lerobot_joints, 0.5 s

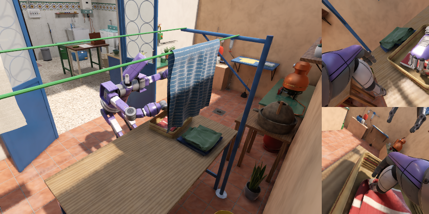R joints 110 6 -72 76 95 -53 -31, 528 202 37, 0 28 -96, 0 96 28, 17, tips 15 30 124, 21 63 125, 4 63 125, -13 63 121. L joints 127 89 -64 117 85 -64 21, 513 353 202, 26 -5 -97, -95 17 -26, 80, tips 15 1 125, 21 -94 126, 4 -94 126, -13 -94 122. Torso joints 263. Base. Camera 1448 -1046 995, -56 66 -50, 75 66 4
{"right_j1.pos": 110.0, "right_j2.pos": 6.2, "right_j3.pos": -72.1, "right_j4.pos": 75.6, "right_j5.pos": 94.9, "right_j6.pos": -53.2, "right_j7.pos": -31.3, "right_grip.pos": 18, "right_thumb_x.pos": 14.8, "right_thumb_y.pos": 30.5, "right_thumb_z.pos": 124.3, "right_index_x.pos": 20.7, "right_index_y.pos": 62.8, "right_index_z.pos": 124.9, "right_middle_x.pos": 4.0, "right_middle_y.pos": 63.0, "right_middle_z.pos": 125.2, "right_ring_x.pos": -12.6, "right_ring_y.pos": 63.5, "right_ring_z.pos": 121.5, "left_j1.pos": 126.5, "left_j2.pos": 88.9, "left_j3.pos": -63.7, "left_j4.pos": 117.0, "left_j5.pos": 84.7, "left_j6.pos": -64.3, "left_j7.pos": 21.2, "left_grip.pos": 83, "left_thumb_x.pos": 14.7, "left_thumb_y.pos": 1.0, "left_thumb_z.pos": 124.6, "left_index_x.pos": 21.2, "left_index_y.pos": -93.9, "left_index_z.pos": 125.9, "left_middle_x.pos": 3.7, "left_middle_y.pos": -93.6, "left_middle_z.pos": 125.7, "left_ring_x.pos": -12.9, "left_ring_y.pos": -94.5, "left_ring_z.pos": 122.0, "t1.pos": 262.7, "forward.pos": 0.0, "left.pos": 0.0, "turn_left.pos": 0.0}

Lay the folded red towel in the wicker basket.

{"right_j1.pos": 111.6, "right_j2.pos": 5.8, "right_j3.pos": -71.4, "right_j4.pos": 75.7, "right_j5.pos": 95.0, "right_j6.pos": -54.4, "right_j7.pos": -29.8, "right_grip.pos": 20, "right_thumb_x.pos": 14.9, "right_thumb_y.pos": 28.9, "right_thumb_z.pos": 124.3, "right_index_x.pos": 20.6, "right_index_y.pos": 63.8, "right_index_z.pos": 124.9, "right_middle_x.pos": 4.0, "right_middle_y.pos": 64.1, "right_middle_z.pos": 125.2, "right_ring_x.pos": -12.6, "right_ring_y.pos": 64.5, "right_ring_z.pos": 121.5, "left_j1.pos": 126.5, "left_j2.pos": 88.9, "left_j3.pos": -63.7, "left_j4.pos": 117.0, "left_j5.pos": 84.8, "left_j6.pos": -64.3, "left_j7.pos": 21.2, "left_grip.pos": 83, "left_thumb_x.pos": 14.8, "left_thumb_y.pos": 1.1, "left_thumb_z.pos": 124.6, "left_index_x.pos": 21.1, "left_index_y.pos": -93.9, "left_index_z.pos": 125.9, "left_middle_x.pos": 3.7, "left_middle_y.pos": -93.8, "left_middle_z.pos": 125.7, "left_ring_x.pos": -12.8, "left_ring_y.pos": -94.5, "left_ring_z.pos": 122.0, "t1.pos": 262.7, "forward.pos": 0.1, "left.pos": -0.1, "turn_left.pos": 0.0}
